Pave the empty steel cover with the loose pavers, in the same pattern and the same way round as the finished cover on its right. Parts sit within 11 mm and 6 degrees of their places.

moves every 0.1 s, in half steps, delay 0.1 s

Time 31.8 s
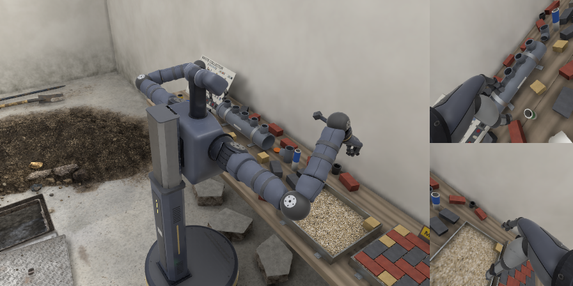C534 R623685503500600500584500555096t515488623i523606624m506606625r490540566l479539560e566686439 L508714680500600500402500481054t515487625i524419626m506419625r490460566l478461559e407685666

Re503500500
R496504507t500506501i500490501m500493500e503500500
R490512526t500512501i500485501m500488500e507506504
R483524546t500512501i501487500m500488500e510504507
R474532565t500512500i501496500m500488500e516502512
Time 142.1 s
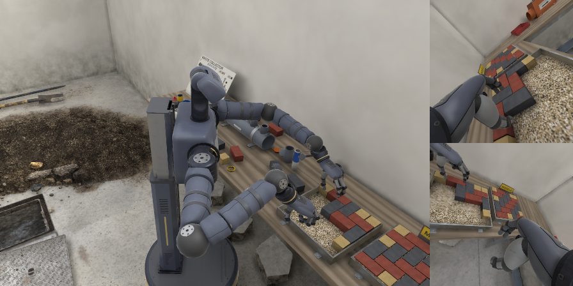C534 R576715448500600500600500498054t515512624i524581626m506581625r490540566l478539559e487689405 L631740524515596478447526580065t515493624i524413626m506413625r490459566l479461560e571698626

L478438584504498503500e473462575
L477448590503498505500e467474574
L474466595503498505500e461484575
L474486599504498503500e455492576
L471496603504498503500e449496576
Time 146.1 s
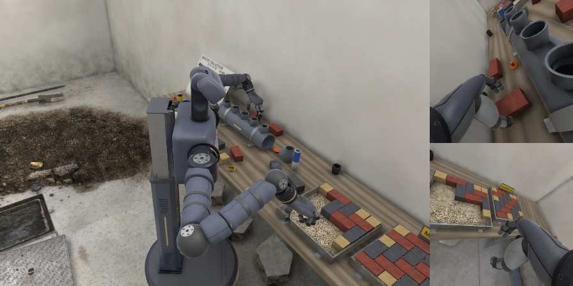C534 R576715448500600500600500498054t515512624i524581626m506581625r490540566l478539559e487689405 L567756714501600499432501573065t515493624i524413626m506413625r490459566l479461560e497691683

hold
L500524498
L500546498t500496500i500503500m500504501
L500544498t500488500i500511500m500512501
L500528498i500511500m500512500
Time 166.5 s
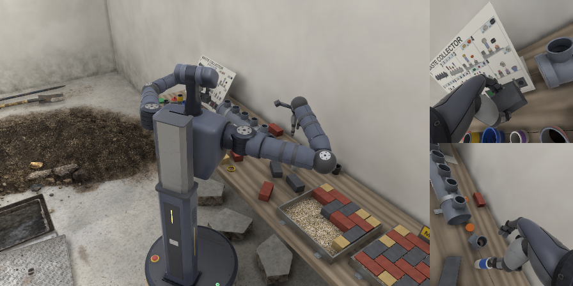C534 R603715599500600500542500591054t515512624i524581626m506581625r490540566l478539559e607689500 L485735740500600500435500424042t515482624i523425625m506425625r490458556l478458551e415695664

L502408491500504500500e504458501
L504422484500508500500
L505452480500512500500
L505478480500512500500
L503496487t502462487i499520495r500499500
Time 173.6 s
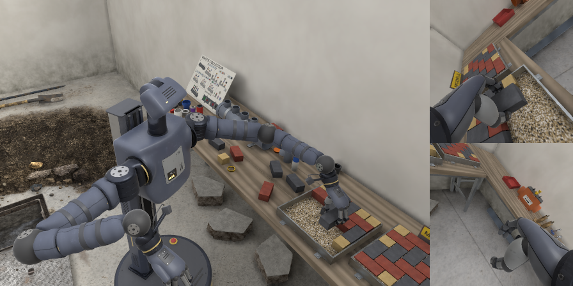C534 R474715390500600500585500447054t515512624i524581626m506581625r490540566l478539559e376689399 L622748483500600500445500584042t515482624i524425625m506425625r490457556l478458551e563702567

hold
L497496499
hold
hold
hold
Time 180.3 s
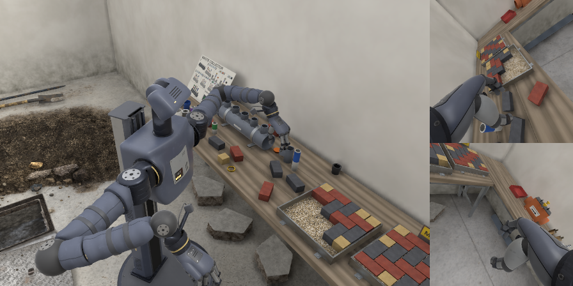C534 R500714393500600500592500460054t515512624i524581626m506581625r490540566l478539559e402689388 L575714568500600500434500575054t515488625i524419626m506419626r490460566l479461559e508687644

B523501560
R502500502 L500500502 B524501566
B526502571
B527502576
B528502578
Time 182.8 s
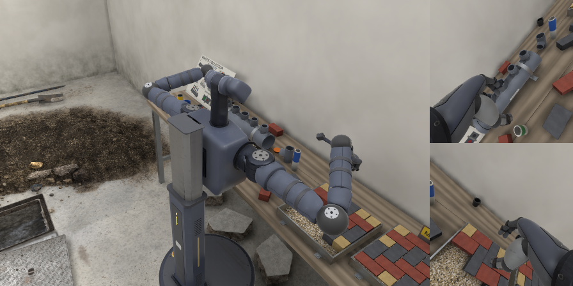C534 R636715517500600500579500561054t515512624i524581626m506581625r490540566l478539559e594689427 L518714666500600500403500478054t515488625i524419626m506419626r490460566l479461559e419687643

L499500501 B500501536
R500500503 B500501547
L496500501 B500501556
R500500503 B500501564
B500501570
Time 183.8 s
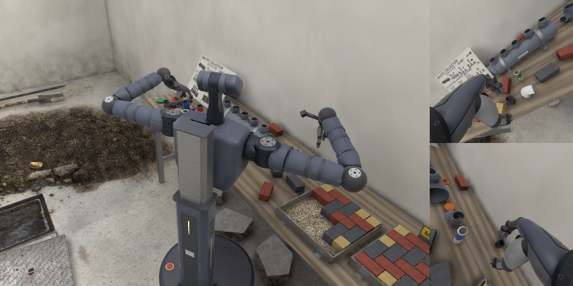C534 R625715582500600500542500591054t515512624i524581626m506581625r490540566l478539559e629689483 L452714660500600500423501436054t515488625i524419626m506419626r490460566l479461559e375687595

L500500500 B499501566
B499501558
B499501550
R500498498 B499501539
R502500498 L502500502 B499501527
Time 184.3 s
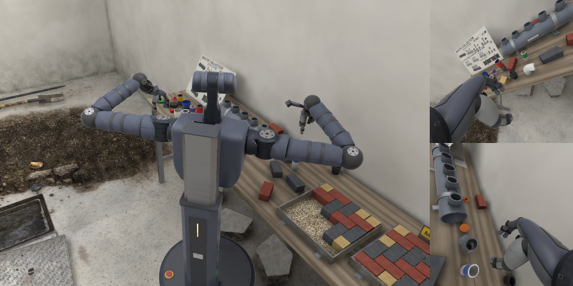C534 R611715607500600500523500597054t515512624i524581626m506581625r490540566l478539559e635689511 L426714649500600500438501421054t515488625i524419626m506419626r490460566l479461559e364687569

B499501515
R504500498 L504500500
R502500498
hold
hold
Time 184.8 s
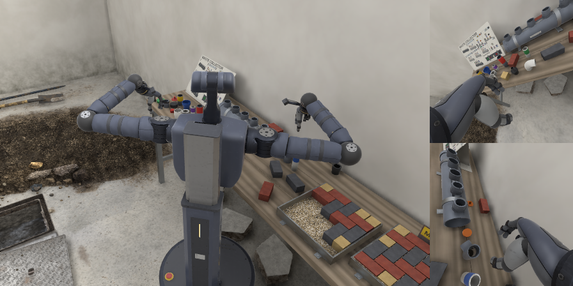C534 R610715609500600500520500598054t515512624i524581626m506581625r490540566l478539559e635689514 L423714646500600500440500420054t515488625i524419626m506419626r490460566l479461559e363687565

R495500522500494500500t500497500i500503500m500503500 B500500500
R490502545500486500500t500488500i500512500m500512500
R487508567500480500500t500481500i500520500m500520500
R486518579500478500500t500479499i500517500m500521500
R484534585500476500500
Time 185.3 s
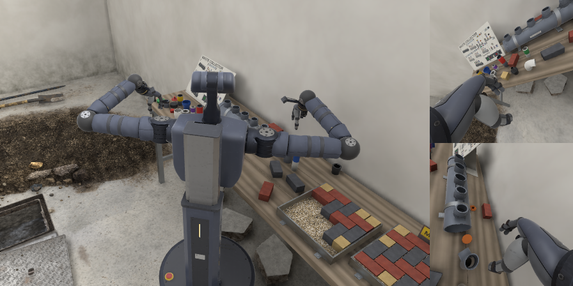C534 R607716622500600500507500600092t515494624i524601626m506601626r490540566l478539559e638689527 L423715647500600500440500420054t515488625i524419626m506419626r490460566l479461559e363687565

R484548585500476500500i500505499
R484554585500476500500
R484556585502476500500
R482556587502474500500
R482556585502474500500e486512579
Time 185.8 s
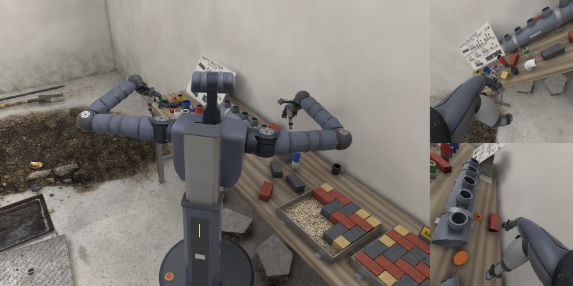C534 R603730646500600499484501599096t515487623i524606624m506606625r490540566l478539559e636692548 L423715647500600500440500420054t515488625i524419626m506419626r490460566l479461559e363687565

R484556585502476500500
R484554587502476500500
R484556587500476500500
R484556585502476500500
R486552577502478500500
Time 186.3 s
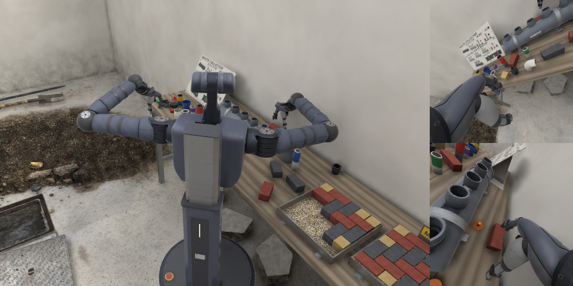C534 R598746669500600499462500592096t515487623i524606624m506606625r490540566l478539559e629698571 L423715647500600500440500420054t515488625i524419626m506419626r490460566l479461559e363687565

R487548567502480500500
R490540549502486500500
R493530532502492500500
R499516514502496500500
R500506504
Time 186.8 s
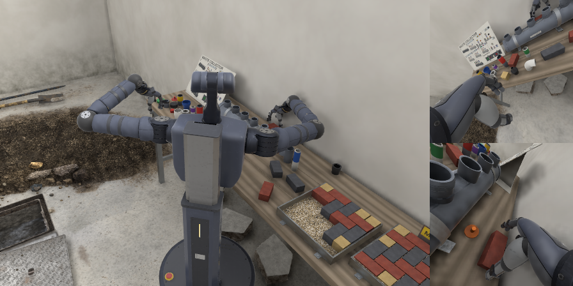C534 R596755681499600500451500587096t515488623i524606624m506606625r490540566l478539559e620704583 L423715647500600500440500420054t515488625i524419626m506419626r490460566l479461559e363687565

hold
hold
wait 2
R502498498
hold
hold
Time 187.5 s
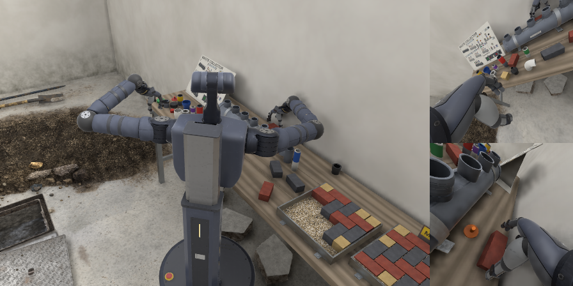C534 R596755681500600500451500587096t515487623i524606624m506606625r490540566l478539559e621704582 L423715647500600500440500420054t515488625i524419626m506419626r490460566l479461559e363687565

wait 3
R500502500
R500506500
R500510500
R498512500
R498512500
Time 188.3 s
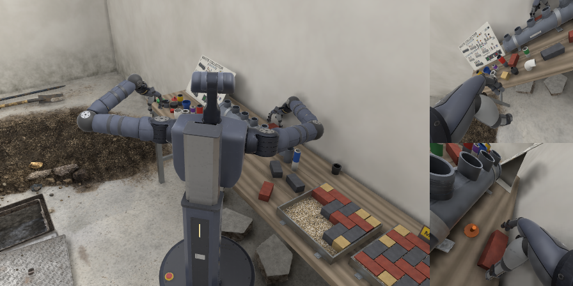C534 R596757681500600500451500587096t515487623i524606624m506606625r490540566l478539559e620705583 L423715647500600500440500420054t515488625i524419626m506419626r490460566l479461559e363687566

R500512500
R500510500
R500510500
R500510500
R500512500
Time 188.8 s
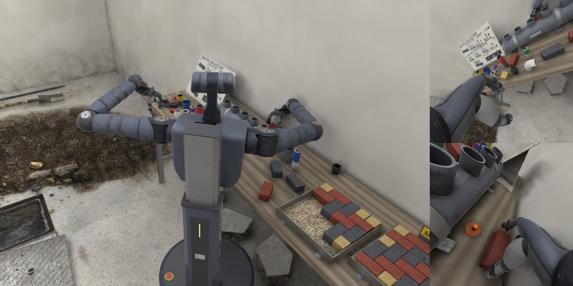C534 R596760681500600500451500587096t515487623i524606624m506606625r490540566l478539559e620706583 L423715647500600500440500420054t515488625i524419626m506419626r490460566l479461559e363687566

R500512500
R500512500
hold
hold
Rt500508502i500494501m500497500
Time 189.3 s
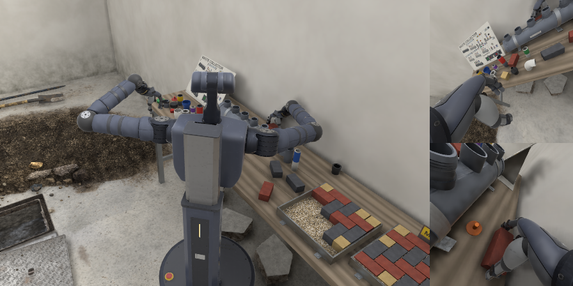C534 R596762681500600500451500587096t515487623i524606624m506606625r490540566l478539559e620707583 L423715647500600500440500420054t515488625i524419626m506419626r490460566l479461559e363687566

Rt500510502i500491501m500488500
R500500500t500504501
Rt500510502i500495501m500500501
Rt501530504i499488503m500493501r500500498l500500498
Rt502549501i498479503m500484500r500500497l501500497
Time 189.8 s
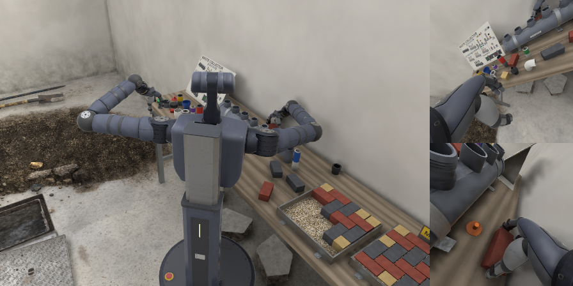C534 R596762681500600500451500587095t515491624i524601625m506602626r490540566l478539559e620707583 L423715647500600500440500420054t515488625i524419626m506419626r490460566l479461559e363687566

Rt502553498i498473503m500478499
Ri498471503m500476499r500500497l501501497
Rr500500497
R502502498500500500500t503550497i498470503m499475499l500500498
Rr500500497l500500498
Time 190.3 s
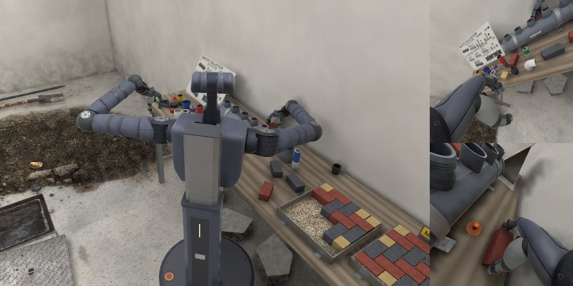C534 R596762681500600500451500587093t514494625i524603625m506602626r490540561l479540555e619707583 L423715647500600500440500420054t515488625i524419626m506419626r490460566l479461559e363687565

hold
Rr500501497l500501498
R500500498
R500484494e508486494
R503466486r500501498l500501499
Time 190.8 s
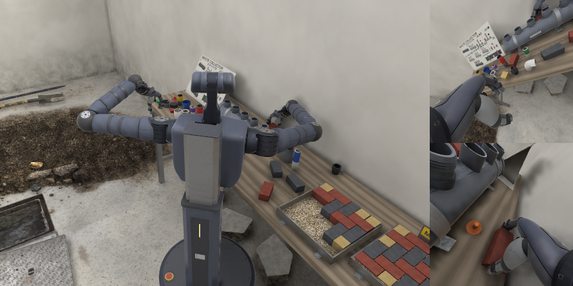C534 R596762680500600499451501587093t515494624i524602625m506602626r490541558l478541552e620706583 L423715647500600500440500420054t515488625i524419626m506419626r490460566l479461559e363687565

R513448469
R518442449
R525460429r500502499
R528482417
R532502410
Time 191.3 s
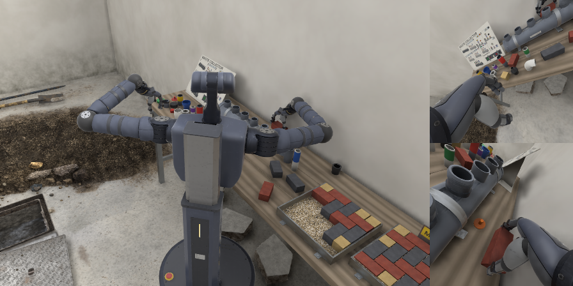C534 R601752665500600500451500587093t515494624i524602625m506602626r490543556l478542551e630702568 L423715647500600500440500420054t515488625i524419626m506419626r490460566l479461559e363687566

R532508408
R530510409e528484413
R530510411
R528512417
R525514427
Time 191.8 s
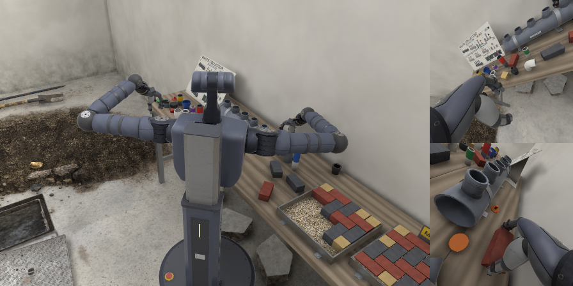C534 R610756641500600500451500587093t515494624i524602625m506602626r490543556l478542551e637698544 L423715647500600500440500420054t515488625i524419626m506419626r490460566l479461559e363687565

R519514445
R512516461
R505510480
R502502494
hold
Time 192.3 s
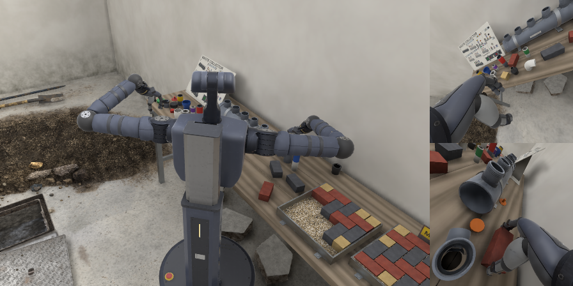C534 R613759632500600500451500587093t515494624i524602625m506602626r490543556l478542551e638697535 L423715647500600500440500420054t515488625i524419626m506419626r490460566l479461559e363687565

hold
R500502500t502549497i499469502
R500510500t501537501i499477503m500481500
R500514498t500513502i500492502m500494501
R500512500t500499500i500501500m500501500
Rt500499500i500503500m500502500
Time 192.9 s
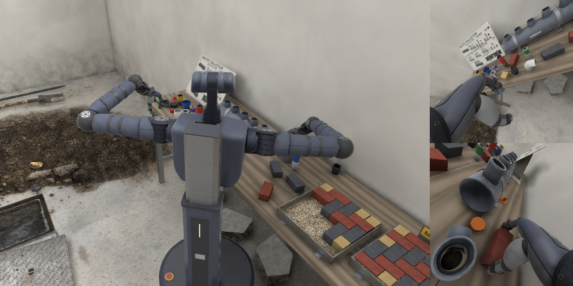C534 R613762632500600500451500587095t515492624i524603625m506602626r490543556l478542551e637697536 L423715647500600500440500420054t515488625i524419626m506419626r490460566l479461559e363687565

Rt500498500i499503500m500502500
Ri499502500
R500498498i500501500
R500490498
R500478500t500499500i500501500
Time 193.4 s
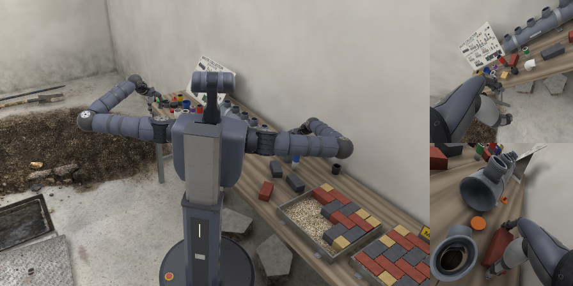C534 R613762632500600500451500587096t515490624i523607624m506605626r490543556l478542551e638697536 L423715647500600500440500420054t515488625i524419626m506419626r490460566l479461559e363687565

R500466500m500501500r500499502l500500501
R500464500i500501500r500498504
R500476498t500499500m500501499r500496505l501498505
Ri500499500m500501499r500498506l500499503
Rr500500504l501497504
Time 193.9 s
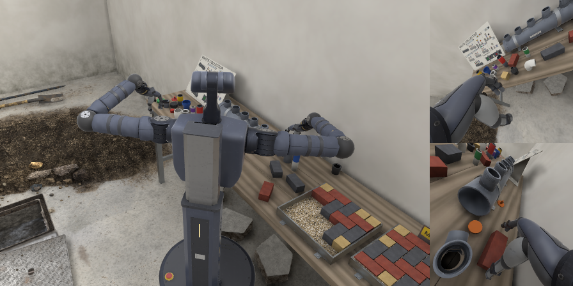C534 R613755632500600500451500587096t515489623i523606624m506605626r490540560l478540554e638696535 L423715646500600500440500420054t515488625i524419626m506419626r490460566l479461559e363687565

Rr500501503l501498503
Rr500500502l501499503
Rr500500502
R500498500t500508501i501498500m500496500r500500502l500501502
R500488500t500516501i501490500m500488500
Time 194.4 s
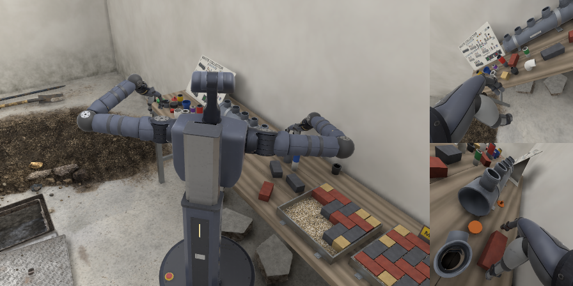C534 R613755632500600500451500587096t515490623i523601626m506605625r490540565l479539559e638696535 L423715647500600500440500420054t515488625i524419626m506419626r490460566l479461559e363687565

R500478502t500515501m500488500
R498482500t500507500m500488500
Rt500504500m500495500
Rt500503500i500496500m500495500
R502500500m500497500
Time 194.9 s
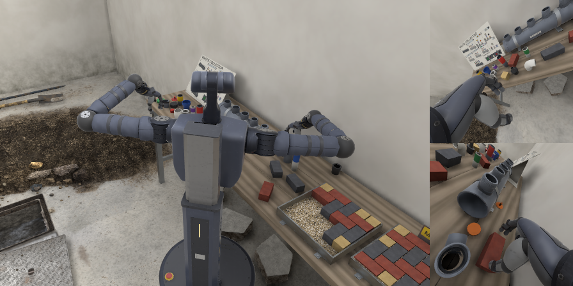C534 R612751632500600500451500587070t515505624i524591626m506590625r490540566l479539560e638695535 L423715647500600500440500420054t515488625i524419626m506419626r490460566l479461559e363687565

Rt500504500i500499500m500498500 B500500499
Rt500501500i500499500m500499500 B500500491
Ri500499500m500499500 B500500475
Rt500499500 L502500500 B500500457
R504500498t500499500 B500500444
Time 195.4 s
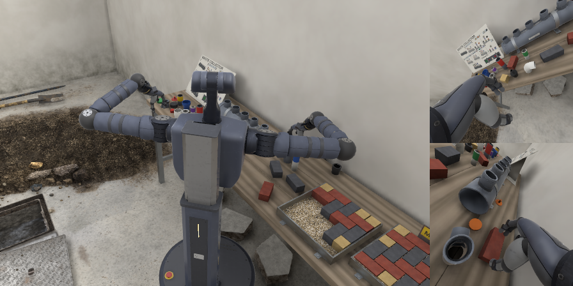C534 R619751624500600500457500590065t515507624i524588626m506588625r490540566l479539560e638695525 L431715651501600500435501424054t515488625i524419626m506419626r490460566l479461559e366687574

L504498502 B500500437
R502500498 B500500434
L500500500 B500500437
B500500445
B500500457
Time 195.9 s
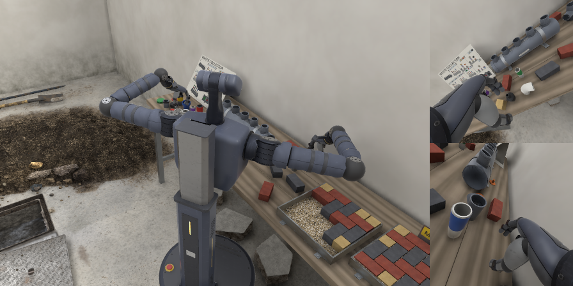C534 R639751593500600500479500598066t515507624i524588626m506587625r490540566l479539560e633695492 L462714663500600500419500441054t515488625i524419626m506419626r490460566l479461559e380687604

R498500501 B500500474
R497500503 L497500499
L496500500
hold
hold
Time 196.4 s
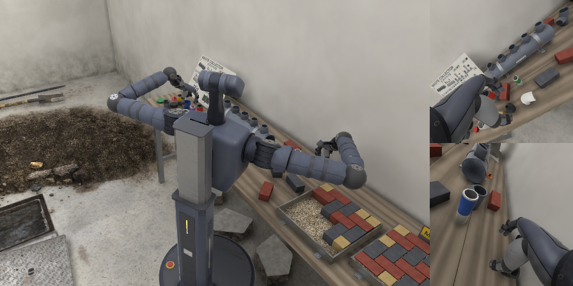C534 R641751587500600500483500599066t515507624i524588626m506587625r490540566l479539560e632695486 L468715664500600500417500445054t515488625i524419626m506419626r490460566l479461559e384687609

hold
R496498510500508500500
R488494522500516500500
R479492533500524500500
R476490540500530500500
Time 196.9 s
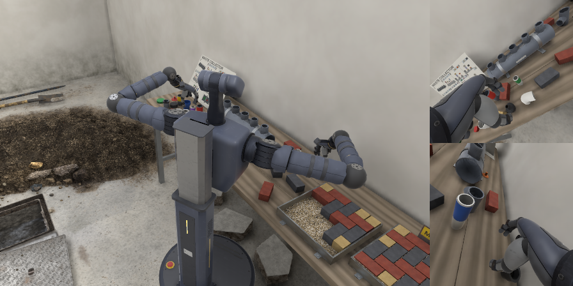C534 R639751591500600500494500600066t515507624i524588626m506587625r490540566l479539560e632696489 L468714664500600500417500445054t515488625i524419626m506419626r490460566l479461559e383687608

R474488547500536500500
R473486550500538500500
R471486551500538500500
R471486551500538500500
R469486552500538500500
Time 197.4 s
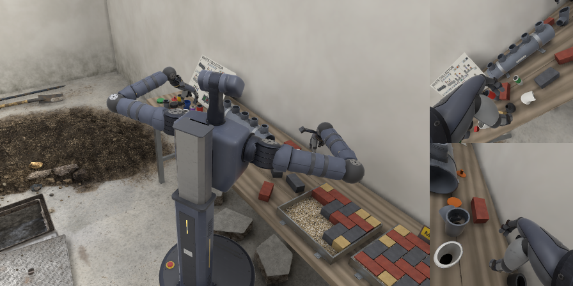C534 R631747604500600500528500596066t515507624i524588626m506587625r490540566l479539560e635699501 L468714664500600500417500445054t515488625i524419626m506419626r490460566l479461559e383687608

R471486551500538500500
R471488551502540499500
R471488551500540500500
R469488550500538500500e496502584
R471490551500538500500
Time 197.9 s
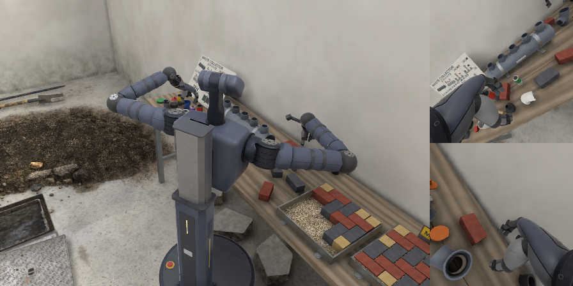C534 R623744618500600500560500580066t515507624i524588626m506587625r490540566l479539560e635701521 L468715664500600500417500445054t515488625i524419626m506419626r490460566l479461559e383687608

R471504551500538500500
R470520549500538500500
R473536546500534500500
R477548540500530500500
R482548531499524498500
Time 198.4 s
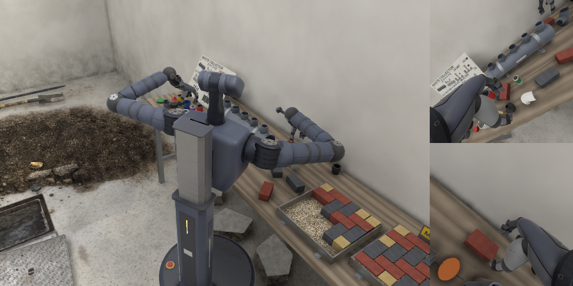C534 R616750631500600500583500556066t515507624i524588626m506587625r490540566l479539560e630706543 L468715664500600500417500445054t515488625i524419626m506419626r490460566l479461559e383687608

R487540521499516498500
R492522512500508500500
hold
hold
hold
